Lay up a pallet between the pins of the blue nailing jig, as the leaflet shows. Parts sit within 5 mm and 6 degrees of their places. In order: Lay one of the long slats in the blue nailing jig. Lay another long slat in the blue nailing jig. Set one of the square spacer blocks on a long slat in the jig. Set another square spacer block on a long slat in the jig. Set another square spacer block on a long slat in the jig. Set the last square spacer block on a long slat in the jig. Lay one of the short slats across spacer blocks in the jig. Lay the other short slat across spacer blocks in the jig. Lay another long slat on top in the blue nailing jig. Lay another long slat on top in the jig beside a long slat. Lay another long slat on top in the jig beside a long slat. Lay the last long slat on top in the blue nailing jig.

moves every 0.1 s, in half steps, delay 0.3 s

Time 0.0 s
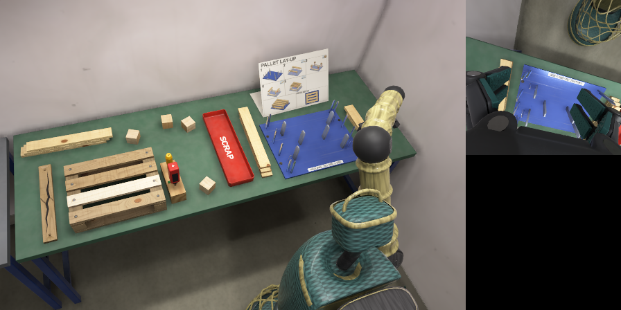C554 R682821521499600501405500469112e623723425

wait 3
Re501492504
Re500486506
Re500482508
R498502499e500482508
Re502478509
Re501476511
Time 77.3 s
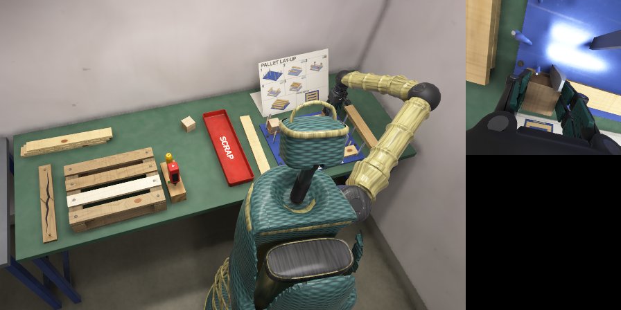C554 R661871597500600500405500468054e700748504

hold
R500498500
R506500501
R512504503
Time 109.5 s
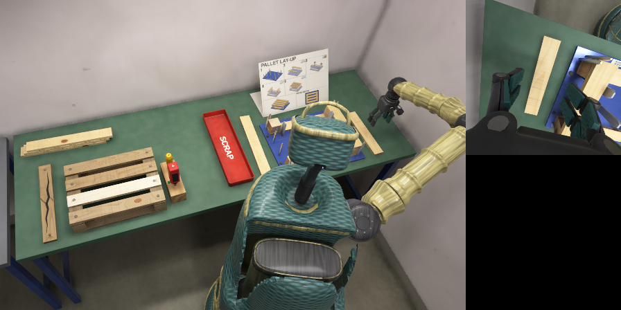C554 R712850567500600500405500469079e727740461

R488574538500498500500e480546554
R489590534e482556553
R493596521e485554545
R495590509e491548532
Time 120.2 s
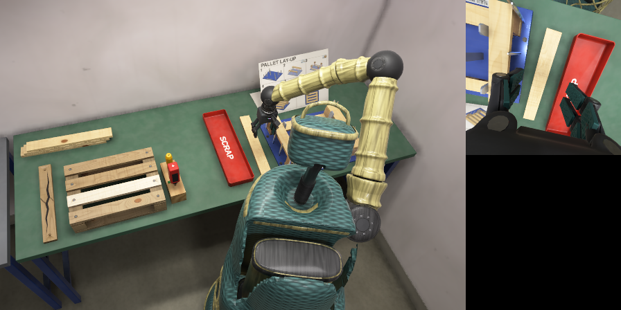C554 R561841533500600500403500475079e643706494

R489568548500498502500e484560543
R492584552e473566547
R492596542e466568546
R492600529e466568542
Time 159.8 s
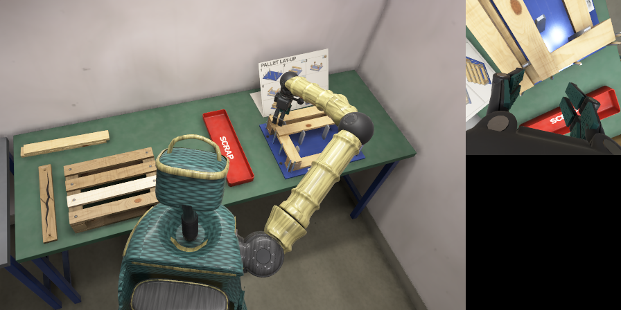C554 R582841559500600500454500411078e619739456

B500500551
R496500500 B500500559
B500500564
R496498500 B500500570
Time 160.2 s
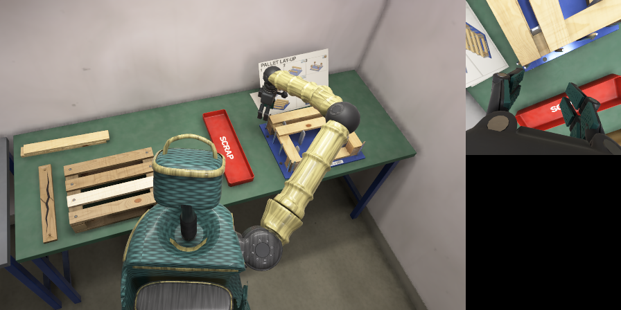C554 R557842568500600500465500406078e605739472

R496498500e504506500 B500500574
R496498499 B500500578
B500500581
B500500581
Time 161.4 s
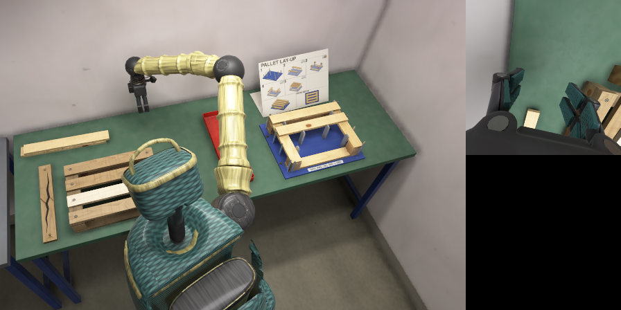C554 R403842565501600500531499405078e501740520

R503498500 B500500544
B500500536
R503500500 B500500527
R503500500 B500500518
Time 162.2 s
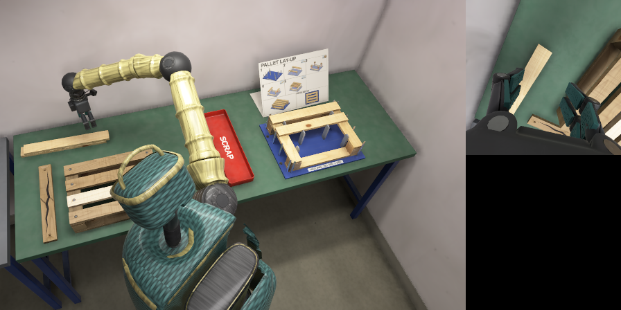C554 R354842539501600500553500415078e464740519

hold
R492496499
R484494502500504500500
R473490504501510502500
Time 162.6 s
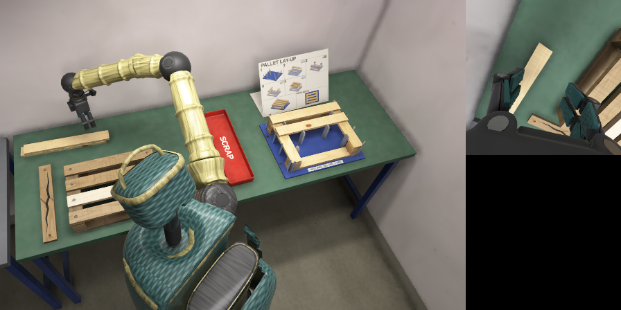C554 R355842539500600500553500415078e465740520

R462488507501516502500
R453482509500522500500
R451480509500526500500
R452482508503524500500
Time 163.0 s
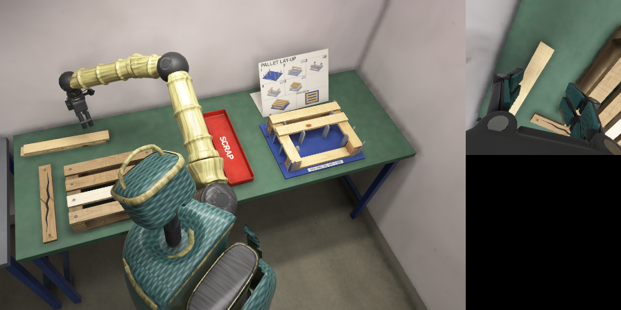C554 R351840540500600500549500413078e460740518

R459486507502520499500e462508484
R471490505500512500500
R478494502501506502500
R488498502
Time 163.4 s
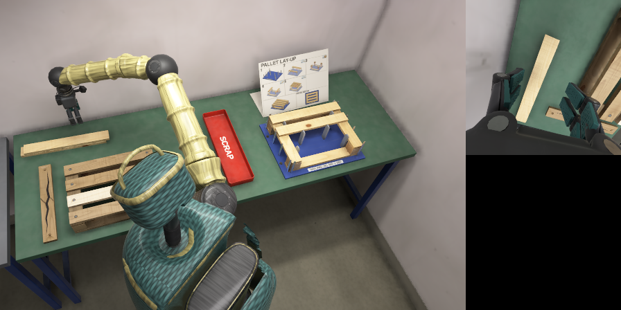C554 R341836542500600500532500405078e450741514

R496502498
hold
R499502498
R500502500
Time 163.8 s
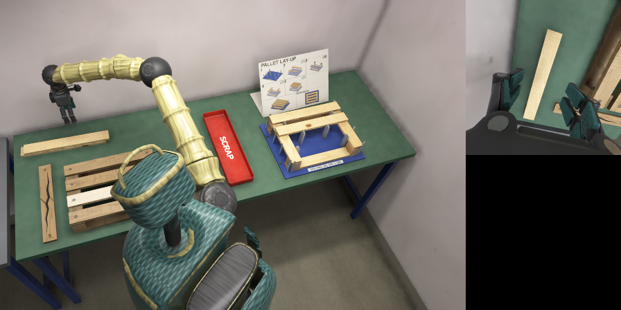C554 R337836543500600500528500404078e447742513

hold
R503498500
hold
R499500498
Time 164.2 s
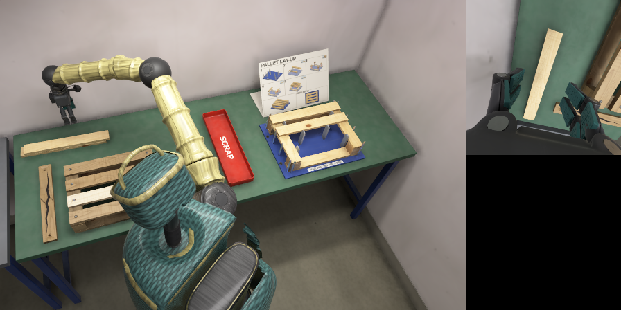C554 R337836543500600500528500404078e447742513

R492506496
R485516494
R471530490
R462546487
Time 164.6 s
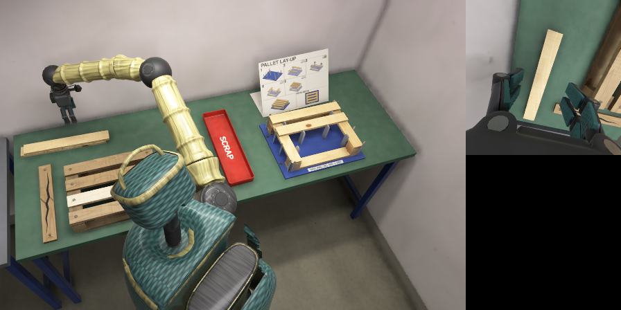C554 R337836543500600500528500404078e447742513

R452566485500500500500
R451584483e444564488
R459596487e451570490
R473602491e460566491
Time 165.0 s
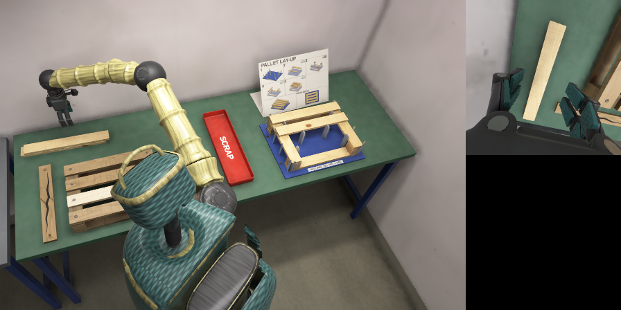C554 R330844541500600500528500404078e437749510

R484598493e469560494
R493586495e479556499
R499566498e489538499
R502548499e492526499
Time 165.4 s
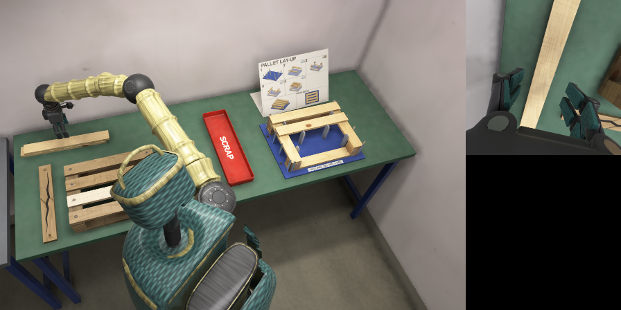C554 R322865538501600500528499404078e428764508

R500530500e496520501
R502524499e497514500
Re500504500
hold
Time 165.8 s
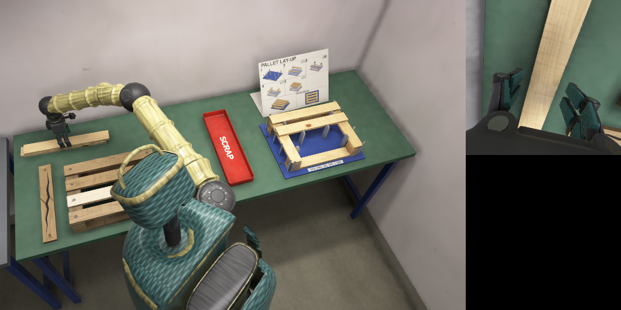C554 R321879538500600500528500404078e426771508

hold
R503500500500500500464
hold
R500500500
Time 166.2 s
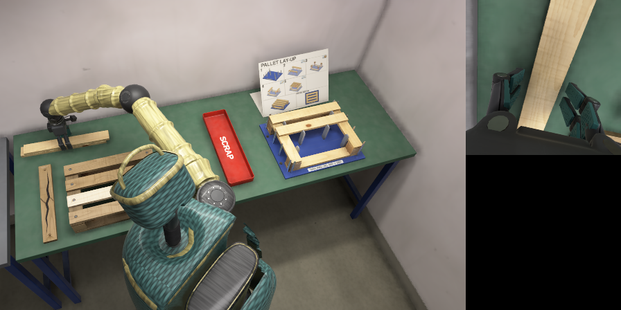C554 R321881538500600500528500404078e426772508

hold
hold
hold
R497498497
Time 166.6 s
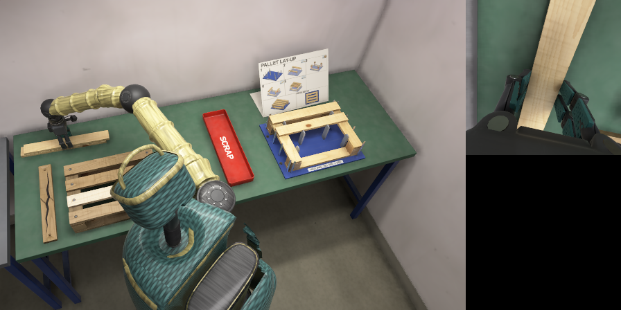C554 R322881538500600500528500404055e426772508

hold
R499490498
R500480500
R503460500500498500500
R506442501500496500500
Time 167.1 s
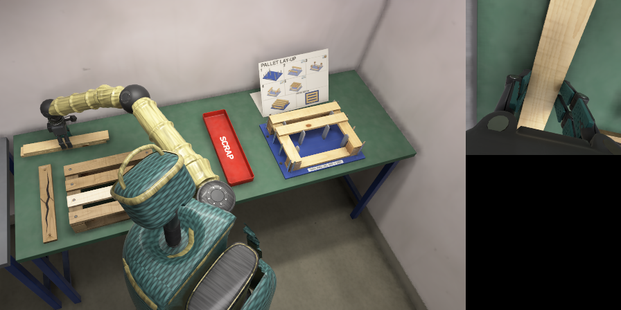C554 R321881538500600500528500404055e426771508

R518424501500488500500
R534418501500478500500e549446522
R555422507499470498500
R574434510499466498500
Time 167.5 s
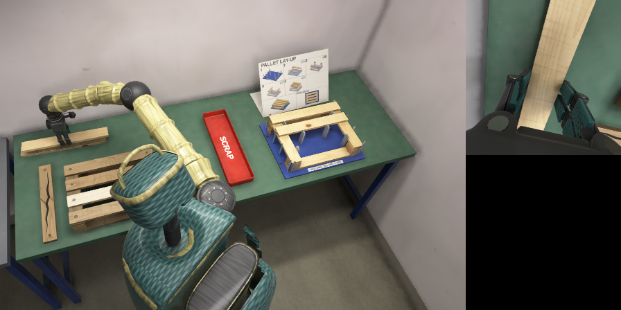C554 R322872538500600500531500405055e429763509

R588450511497466500500
R594462512499466498500
R597474512499466498500e594474535
R594484512499468498500e595484532
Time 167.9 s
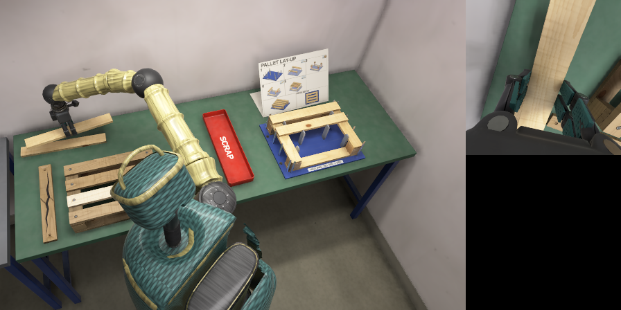C554 R335856540499600501552501414055e446751516

R583492511499478498500e578488524
R566494509499488498500e562490517
R545496505499494498500
R527498502
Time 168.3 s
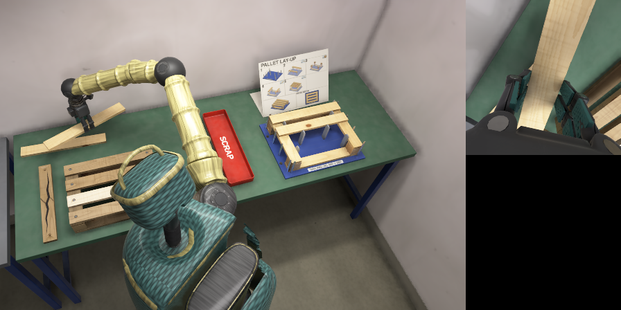C554 R356852543499600500571501429055e466746522

hold
R503500500
hold
hold
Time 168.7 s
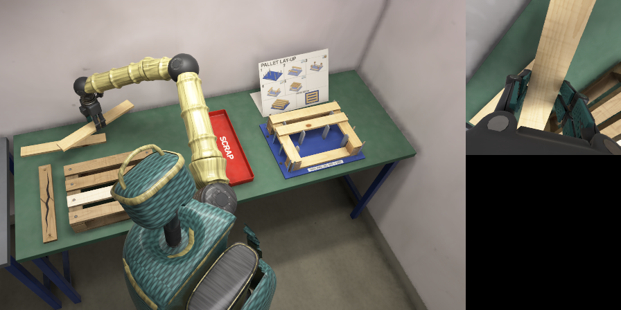C554 R364851544500600500573500432055e472745524

hold
R497498497
R500498497 B500500499
B500500492
B500500483
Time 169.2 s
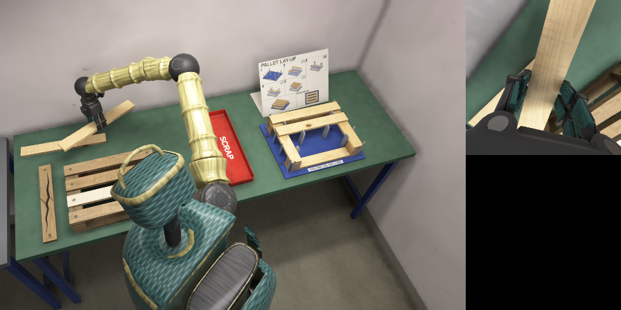C554 R364851544500600500573500432055e472745524

B500500473
R504498502 B500500464
B500500455
B500500448
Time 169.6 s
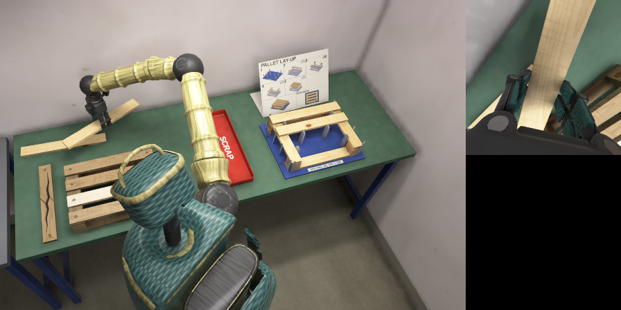C554 R374851550500600500570500428055e481745524

R501496499 B500500440
B500500434
R503498500 B500500429
B500500425
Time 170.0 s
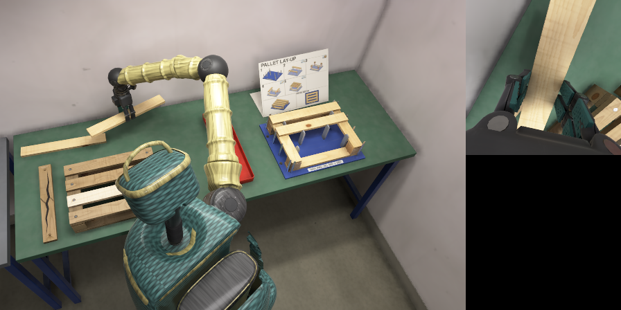C554 R406851565500600500558500419055e508745523

B500500421
B500500419
B500500418
B500500419
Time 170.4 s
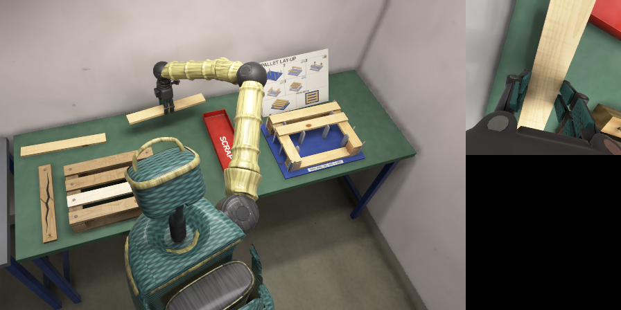C554 R457851577500600500538500408055e546745514

B500500419
B500500422
B500500425
B500500430
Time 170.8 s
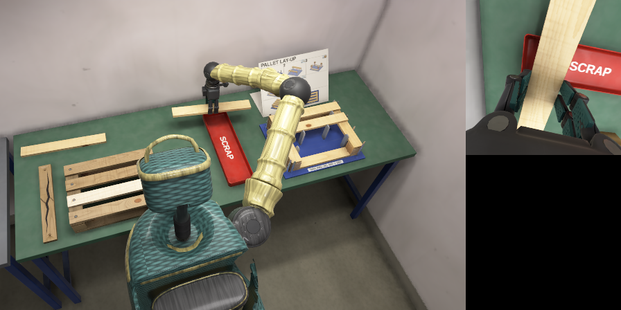C554 R513851578500600500515500401055e584745494

B500500436
B500500442
B500500449
R496498500 B500500457
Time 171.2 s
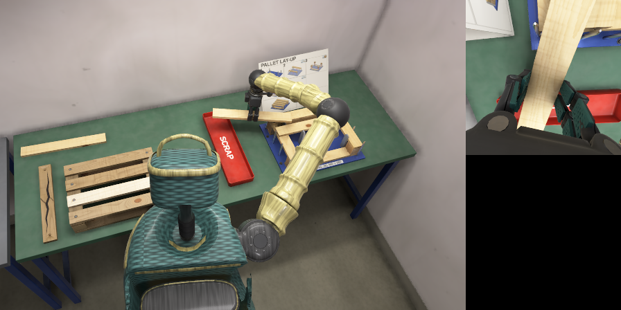C554 R561851566500600500493500400055e613745470

R494498500 B500500466
B500500476
B500500485
R494498501
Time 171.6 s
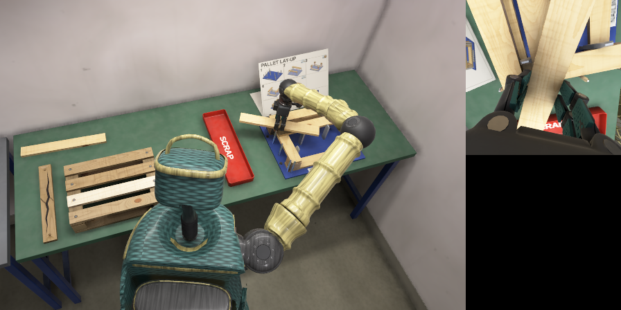C554 R589851555500600500480500402055e627745452

hold
hold
hold
hold
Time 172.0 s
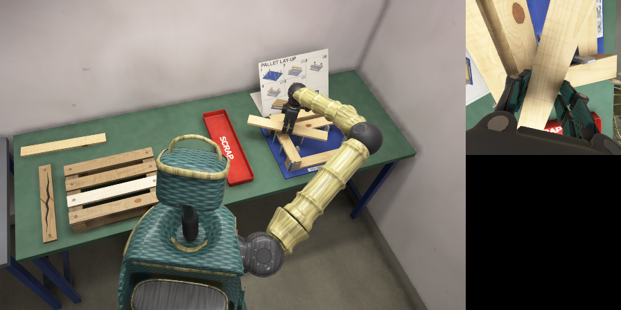C554 R594851552500600500477500403055e630745448

R508498499
R518498499500498500500
R536496497500492500500
R552496494500484500500
